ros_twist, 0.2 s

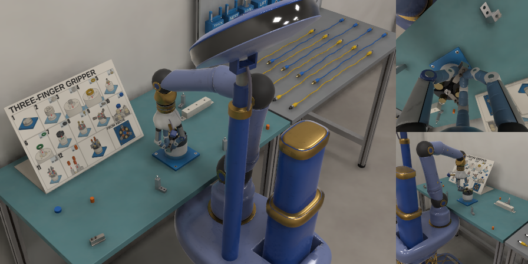R 300 49 95, -1 -4 -100, 88 48 -3, 6, tips 0 -15 145, 5 7 142, -5 7 142. Base. Camera -679 967 1170, 54 -58 -61, -73 -68 1

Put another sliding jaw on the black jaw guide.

twist: {linear: {x: 0.020, y: -0.036, z: -0.002}, angular: {x: 0.00, y: 0.00, z: 0.00}}
gripper: {position: 0.009}
thumb: {thumb_x: 0.000, thumb_y: -0.028, thumb_z: 0.024}
index: {index_x: 0.023, index_y: 0.016, index_z: 0.030}
middle: {middle_x: -0.022, middle_y: 0.021, middle_z: 0.030}
cmd_vel: {linear: {x: 0.000, y: 0.000}, angular: {z: 0.00}}
